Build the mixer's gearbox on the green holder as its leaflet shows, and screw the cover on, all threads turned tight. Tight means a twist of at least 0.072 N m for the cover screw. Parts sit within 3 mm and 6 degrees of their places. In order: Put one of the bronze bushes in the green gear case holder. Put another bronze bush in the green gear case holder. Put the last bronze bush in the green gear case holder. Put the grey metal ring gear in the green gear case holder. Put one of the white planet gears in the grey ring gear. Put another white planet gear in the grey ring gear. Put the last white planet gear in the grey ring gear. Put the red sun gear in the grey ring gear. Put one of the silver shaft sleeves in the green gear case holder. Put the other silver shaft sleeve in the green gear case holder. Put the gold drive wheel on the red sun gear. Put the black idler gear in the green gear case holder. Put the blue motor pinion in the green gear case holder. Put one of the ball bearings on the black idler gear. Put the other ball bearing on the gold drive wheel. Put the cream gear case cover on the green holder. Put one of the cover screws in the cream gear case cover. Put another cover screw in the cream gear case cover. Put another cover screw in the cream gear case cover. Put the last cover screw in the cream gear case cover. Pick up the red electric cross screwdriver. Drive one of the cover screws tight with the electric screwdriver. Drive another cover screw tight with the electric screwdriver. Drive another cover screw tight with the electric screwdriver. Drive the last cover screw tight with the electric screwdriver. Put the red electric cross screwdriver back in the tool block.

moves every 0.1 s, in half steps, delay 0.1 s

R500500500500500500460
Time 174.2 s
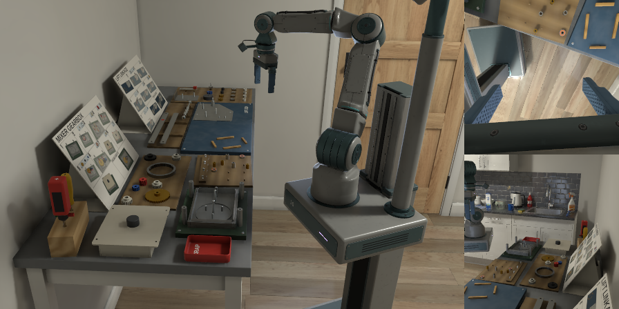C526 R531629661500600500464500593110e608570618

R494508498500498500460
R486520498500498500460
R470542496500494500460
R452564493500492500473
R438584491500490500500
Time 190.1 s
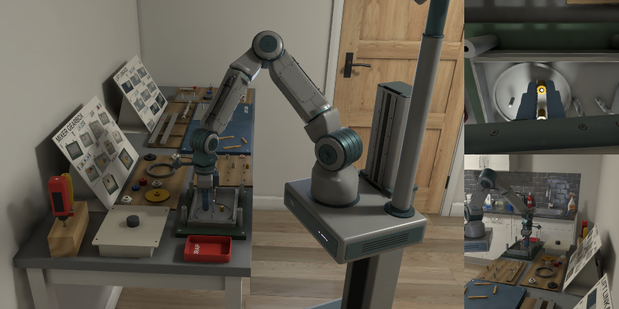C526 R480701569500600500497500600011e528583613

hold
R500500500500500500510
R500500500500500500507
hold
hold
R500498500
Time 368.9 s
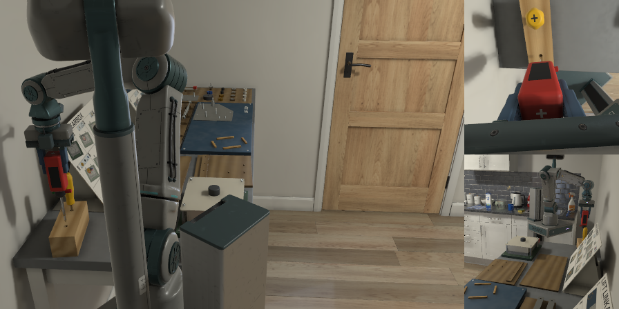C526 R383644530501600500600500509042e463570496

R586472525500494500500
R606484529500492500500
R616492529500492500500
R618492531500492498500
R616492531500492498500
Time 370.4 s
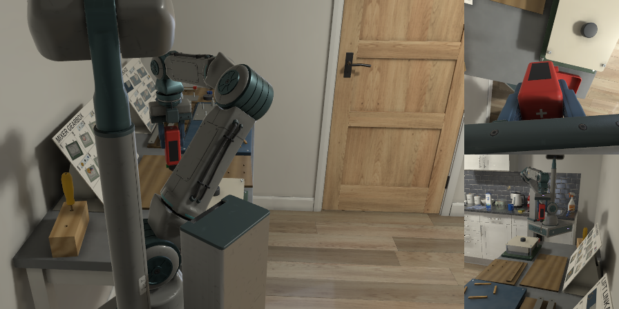C526 R462638551501600500596499527042e509575477

R520514504
hold
R500502500
hold
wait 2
R498502504
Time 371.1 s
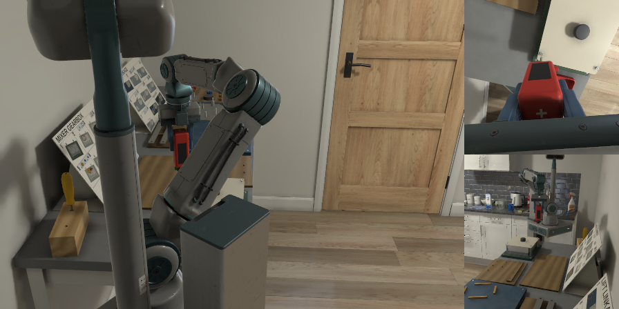C526 R465640552501600500596499528042e511577477

R498508508
R498510510
R498508508
R498504504
hold
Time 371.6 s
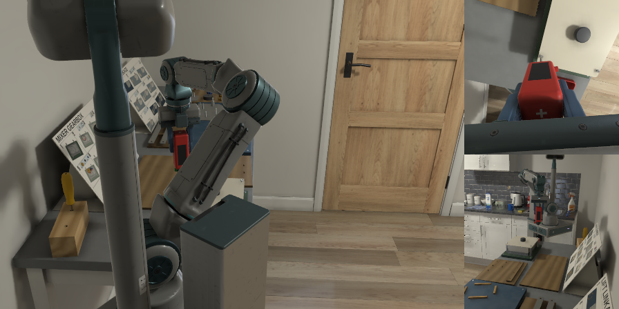C526 R465642554501600500596499528042e511578479

hold
hold
R502506496
R504514492
R504516492
R502514496
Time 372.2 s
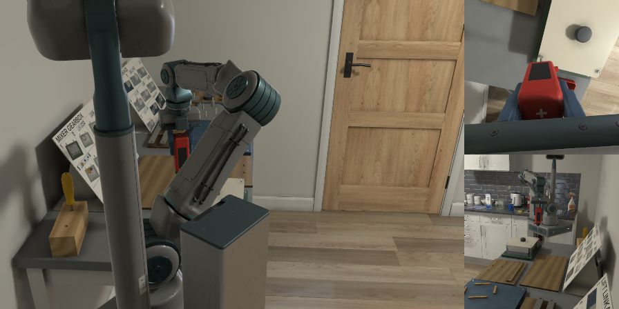C526 R465645553501600500596499528042e511578479

R500516498
R500518500
hold
hold
hold
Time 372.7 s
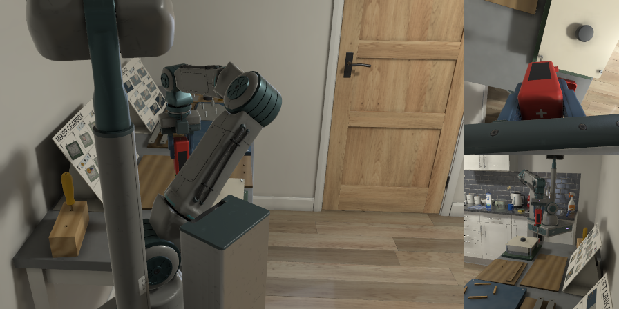C526 R465647552501600500596499528042e512578479

hold
hold
R500510500
hold
hold
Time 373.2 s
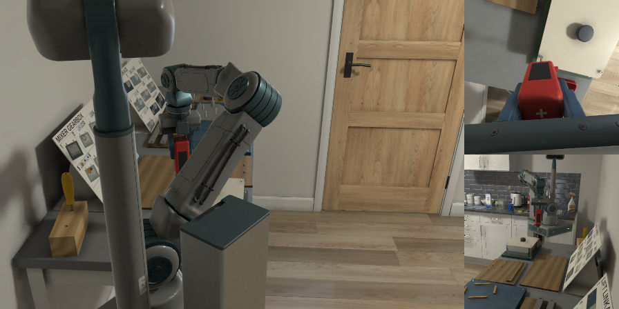C526 R465647552501600500596499528042e512578479

R502512502
hold
hold
R500514500
hold
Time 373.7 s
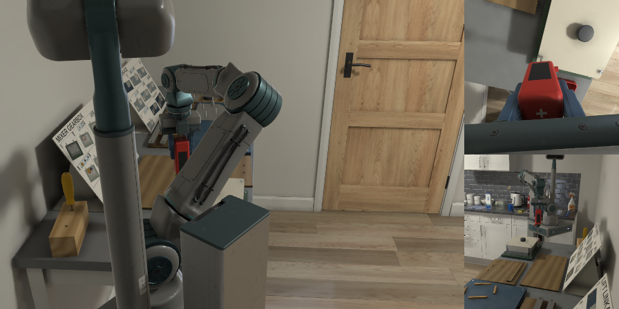C526 R465647552501600500596500528042e512579479

hold
hold
hold
hold
R502514502
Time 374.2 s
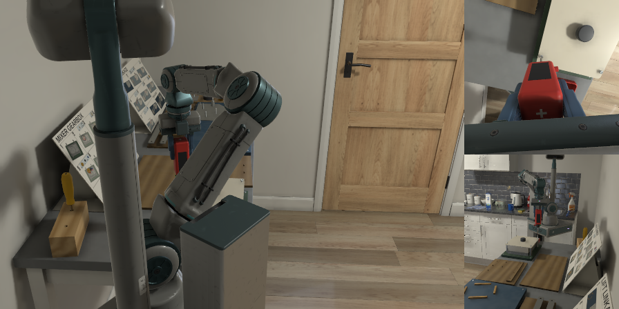C526 R465647552501600500596499528042e512579479

hold
hold
hold
R500512500
hold
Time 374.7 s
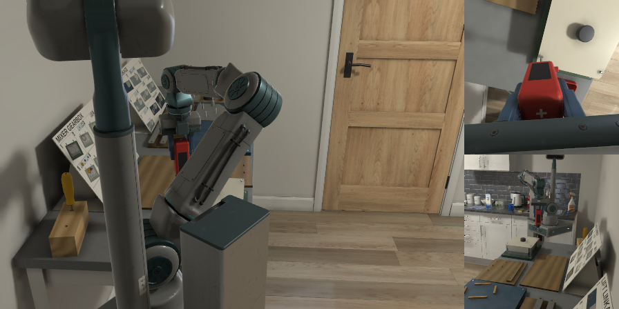C526 R465648552501600500596499528042e512579479

hold
R502514502
hold
hold
hold
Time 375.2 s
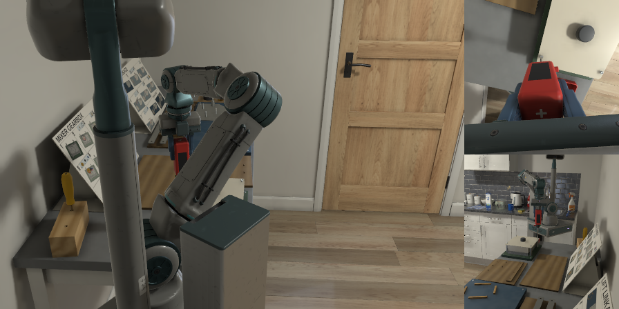C526 R465648552501600500596500528042e512579479

hold
hold
hold
hold
hold
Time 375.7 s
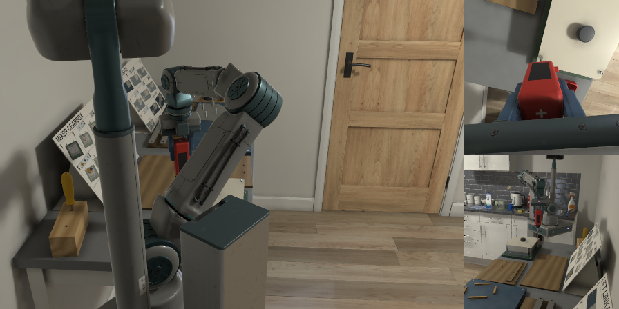C526 R465648553501600500596499529042e512579479

hold
hold
hold
hold
hold
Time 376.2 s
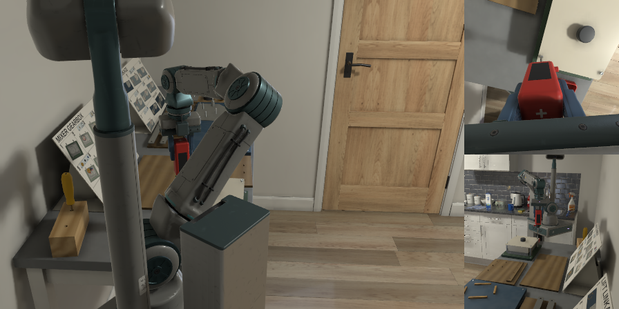C526 R465648553501600500596500530042e512579479

R500512500500504500500
hold
hold
R502496500500492500500
R504484500500482500500
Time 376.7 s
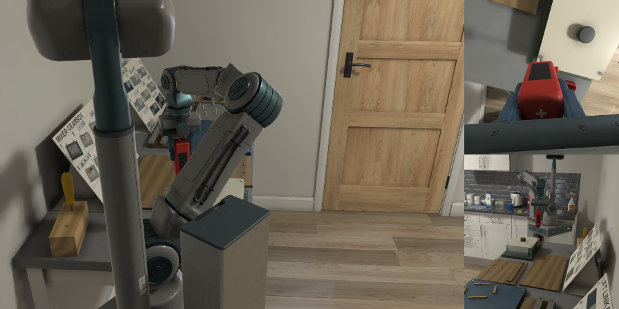C526 R465648553501600500595499530042e512579479

R512474500500484500500
R524470498500494500500
R556476497500502500500
R586480497500506500500
R608482495500508500500e536512460
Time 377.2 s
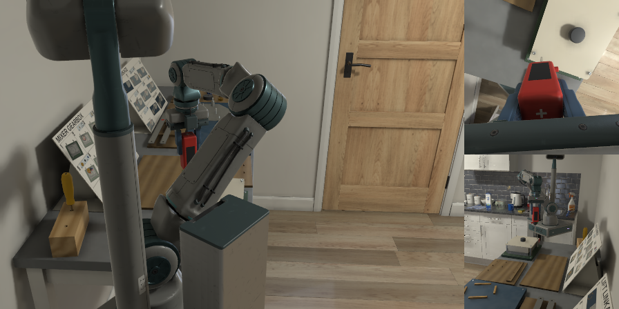C526 R473643552500600500593500537042e514579476

R612480495500508498500e536516462
R610482495500508498500
R604484495500506498500
R588490495500506500500
R568498497
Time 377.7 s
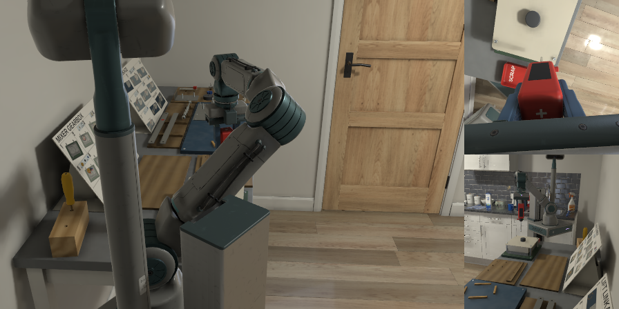C526 R502639551501600500595499531042e524583466

R542506498500504500500
R518510500
R504508500
hold
hold
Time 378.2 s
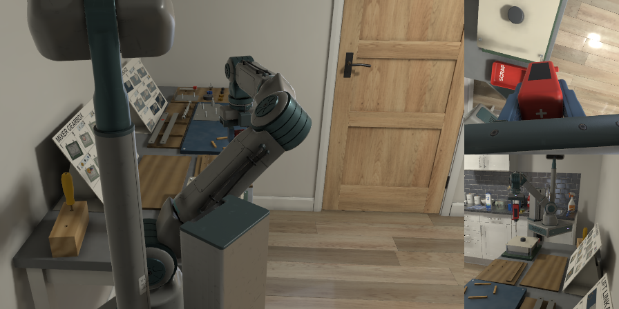C526 R508641551501600500596499529042e526585465

hold
R500512498
R502524496
R502530494
R500526498
R498524498
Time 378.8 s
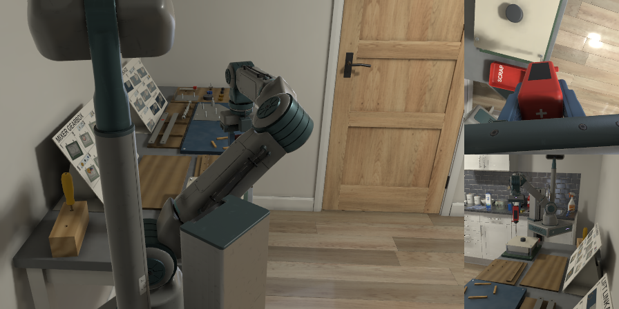C526 R508645550501600500596499529042e527586464

R498520500
hold
R502516502
hold
hold
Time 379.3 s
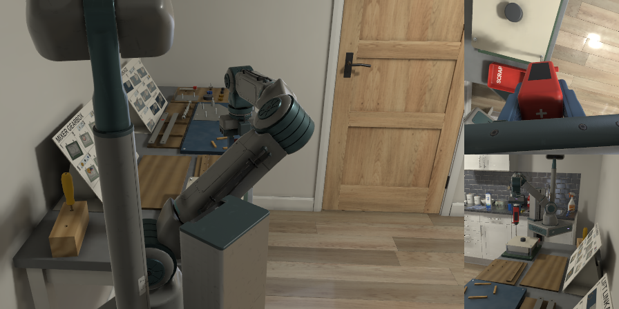C526 R508647550501600500596499529042e527586465

hold
hold
hold
R502514500
hold
